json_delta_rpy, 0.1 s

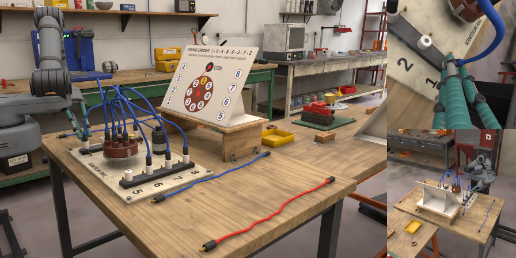R 326 60 76, 1 -69 -72, -1 -72 69, 27. Base. Camera -45 -1110 446, 58 76 -29, 79 -61 -1

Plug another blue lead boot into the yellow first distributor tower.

{"arm": {"position": {"x": 0.0, "y": 1.3, "z": 1.0}}}
